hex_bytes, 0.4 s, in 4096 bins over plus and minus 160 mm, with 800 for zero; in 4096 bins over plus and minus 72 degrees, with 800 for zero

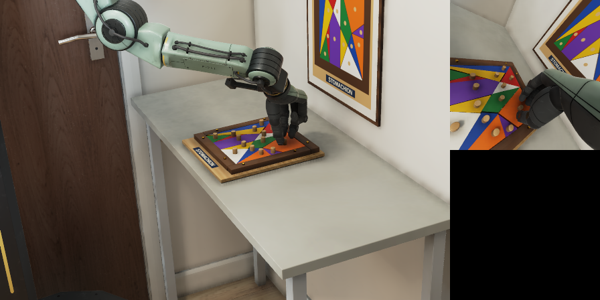R 100 781 1707, 1 100 3, 47 -4 88, 23, tips 19 35 148, 31 77 150, 8 77 150, -13 48 79. Base. Camera 834, -3 43 90, 100 6 0

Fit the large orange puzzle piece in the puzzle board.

7677F85A580B7F67FF92B7FF7798007FF88A80080088A800800800800800800800
